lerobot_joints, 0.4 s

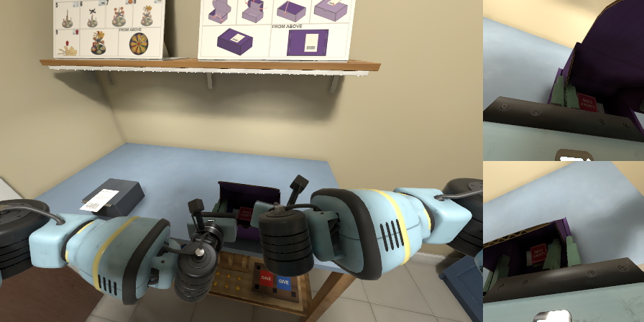R joints 118 26 -93 126 35 -107 111, 521 -96 111, 76 -16 -63, -27 -96 -7, 13. L joints 113 27 -106 123 -5 -88 106, 565 55 89, 96 -12 -25, -11 -99 7, 2. Torso joints 307. Base. Camera 233 0 466, 83 0 -56, 0 -100 0
{"right_j1.pos": 118.4, "right_j2.pos": 25.7, "right_j3.pos": -92.5, "right_j4.pos": 126.3, "right_j5.pos": 35.4, "right_j6.pos": -106.7, "right_j7.pos": 111.1, "right_grip.pos": 12, "left_j1.pos": 113.0, "left_j2.pos": 27.4, "left_j3.pos": -106.3, "left_j4.pos": 122.6, "left_j5.pos": -5.3, "left_j6.pos": -88.3, "left_j7.pos": 106.5, "left_grip.pos": 2, "t1.pos": 307.3, "forward.pos": 0.0, "left.pos": 0.0, "turn_left.pos": 0.0}

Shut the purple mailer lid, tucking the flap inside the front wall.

{"right_j1.pos": 119.4, "right_j2.pos": 25.9, "right_j3.pos": -92.4, "right_j4.pos": 127.5, "right_j5.pos": 37.1, "right_j6.pos": -107.3, "right_j7.pos": 111.2, "right_grip.pos": 23, "left_j1.pos": 112.6, "left_j2.pos": 27.4, "left_j3.pos": -106.5, "left_j4.pos": 122.4, "left_j5.pos": -5.9, "left_j6.pos": -88.2, "left_j7.pos": 106.9, "left_grip.pos": 0, "t1.pos": 309.2, "forward.pos": 0.0, "left.pos": 0.0, "turn_left.pos": 0.0}
